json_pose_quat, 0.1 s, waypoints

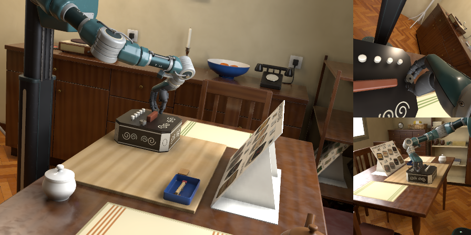R 458 83 877, 0 -1 -100, -92 39 0, 16, tips 14 29 124, 24 61 125, 6 58 125, -10 40 59, -21 40 54. Base. Camera 1114 -1374 1321, -35 89 -28, 91 40 13
{"arm": {"position": [0.458, 0.083, 0.877], "rotation": [0.001, 0.552, -0.834, 0.004], "gripper": 0.016, "thumb": [0.014, 0.029, 0.124], "index": [0.024, 0.061, 0.125], "middle": [0.006, 0.058, 0.125], "ring": [-0.010, 0.040, 0.059], "little": [-0.021, 0.040, 0.054]}, "base": [0.000, 0.000, 0.000]}

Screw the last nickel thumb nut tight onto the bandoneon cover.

{"arm": {"position": [0.459, 0.082, 0.876], "rotation": [-0.004, 0.318, -0.948, 0.003], "gripper": 0.001, "thumb": [0.018, 0.048, 0.119], "index": [0.022, 0.050, 0.123], "middle": [0.005, 0.050, 0.122], "ring": [-0.010, 0.041, 0.058], "little": [-0.021, 0.041, 0.052]}, "base": [0.001, 0.000, 0.000]}
